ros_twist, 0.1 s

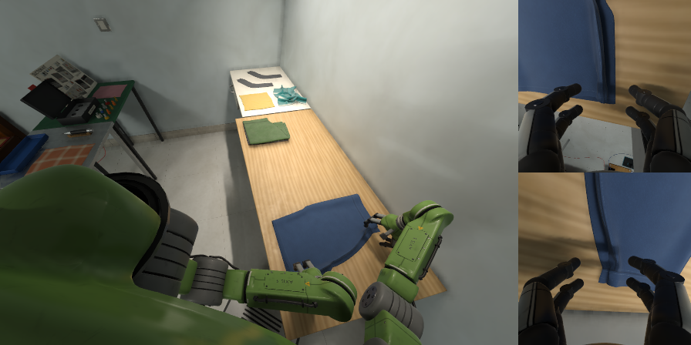R 557 -299 870, 13 10 -99, 54 83 15, 69, tips 18 -42 147, 18 42 147, -18 42 147, -18 -42 147. L 248 -75 872, 18 14 -97, -74 -63 -23, 68, tips 18 42 147, 18 -42 147, -18 -42 147, -18 42 147. Base. Camera 100 33 1604, 56 28 -78, 45 -89 0

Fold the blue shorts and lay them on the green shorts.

right_twist: {linear: {x: -0.047, y: 0.041, z: 0.016}, angular: {x: -0.05, y: 0.01, z: 0.37}}
right_gripper: {position: 0.070}
right_thumb: {thumb_x: 0.000, thumb_y: 0.000, thumb_z: 0.000}
right_index: {index_x: 0.000, index_y: 0.000, index_z: 0.000}
right_middle: {middle_x: 0.000, middle_y: 0.000, middle_z: 0.000}
right_ring: {ring_x: 0.000, ring_y: 0.000, ring_z: 0.000}
left_twist: {linear: {x: 0.087, y: 0.025, z: 0.015}, angular: {x: -0.03, y: 0.14, z: -0.41}}
left_gripper: {position: 0.069}
left_thumb: {thumb_x: 0.000, thumb_y: 0.000, thumb_z: 0.000}
left_index: {index_x: 0.000, index_y: 0.000, index_z: 0.000}
left_middle: {middle_x: 0.000, middle_y: 0.000, middle_z: 0.000}
left_ring: {ring_x: 0.000, ring_y: 0.000, ring_z: 0.000}
cmd_vel: {linear: {x: 0.000, y: 0.000}, angular: {z: 0.00}}
